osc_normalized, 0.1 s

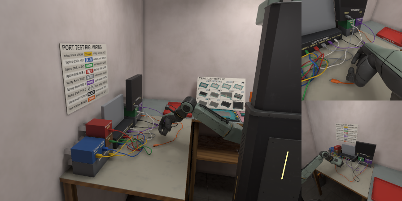R 169 503 47, -23 37 -90, 90 42 -6, 6, tips 22 38 128, 24 74 130, 8 52 90, -13 48 80. Base. Camera -871 313 545, 94 23 -27, 24 -97 1

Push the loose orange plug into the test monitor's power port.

[-0.079, -0.032, -0.030, -0.005, 0.001, 0.010, 0.90, 0.000, 0.000, 0.000, 0.000, 0.000, 0.000, 0.000, 0.000, 0.000, 0.000, 0.000, 0.000, 0.000, 0.000, 0.000]
